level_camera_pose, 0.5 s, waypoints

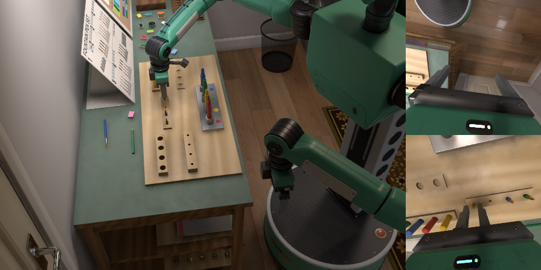R -194 1173 1311, 0 100 0, 13 0 -99, 21. L 157 986 702, 0 100 0, 13 0 -99, 110. Base. Camera 1230, -3 73 68, 100 4 0
R452793578500600500513500401021 L539746426500600500513500401110 B500500500

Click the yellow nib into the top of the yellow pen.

R452798577500600500512500401021 L539746425500600500513500401110 B500499500
